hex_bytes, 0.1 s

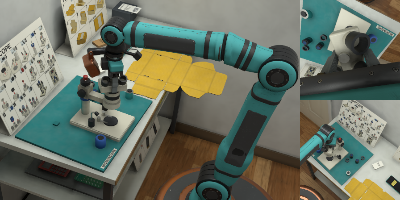R -48 942 1261, 0 100 0, 27 0 -96, 56. Camera 1158, 6 62 78, 100 -10 0

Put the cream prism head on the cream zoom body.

8047FE8007FF80066095B
